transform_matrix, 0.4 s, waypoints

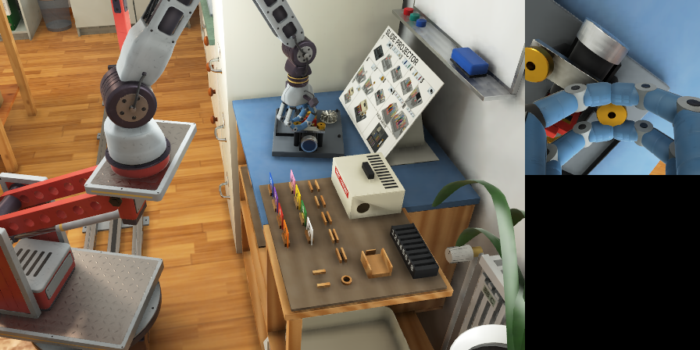R 686 244 87, 1 0 -100, -74 -68 -1, 0, tips 19 -5 130, 18 4 130, -18 5 130, -18 -5 130. Base. Camera 821 -1081 924, -14 78 -61, 99 17 -1
matrix: 0.678 -0.735 0.008 0.686 -0.735 -0.678 0.001 0.244 0.005 -0.007 -1.000 0.087; gripper: 0.000; thumb: 0.019 -0.005 0.130; index: 0.018 0.004 0.130; middle: -0.018 0.005 0.130; ring: -0.018 -0.005 0.130
base: 0.000 0.000 0.000

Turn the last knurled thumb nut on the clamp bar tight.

matrix: 0.812 -0.583 0.008 0.687 -0.583 -0.812 0.002 0.244 0.005 -0.006 -1.000 0.088; thumb: 0.019 -0.005 0.129; index: 0.018 0.003 0.128; middle: -0.018 0.003 0.128; ring: -0.018 -0.004 0.128
base: 0.000 0.000 0.001
